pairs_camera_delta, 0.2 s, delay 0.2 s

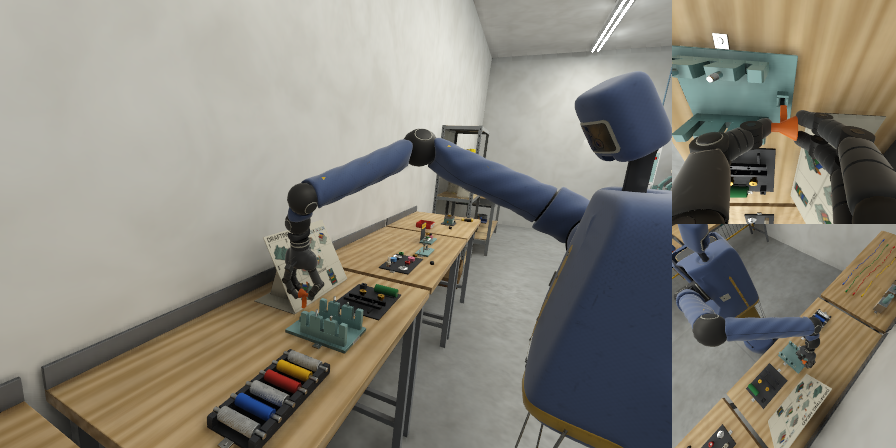R -106 231 1149, 4 90 43, -88 -18 44, 27, tips 0 -26 176, 15 24 178, -15 24 178. Base. Camera 1455, 5 -98 -21

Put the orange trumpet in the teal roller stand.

position x=+0 y=+18 z=+5 rotation rx=-0.1 ry=-0.1 rz=+0.4 grip=-15 thumb thumb_x=+0 thumb_y=+11 thumb_z=-4 index index_x=+0 index_y=-8 index_z=-2 middle middle_x=+0 middle_y=-9 middle_z=-3 | base forward=+0 left=+0 turn_left=+0.0
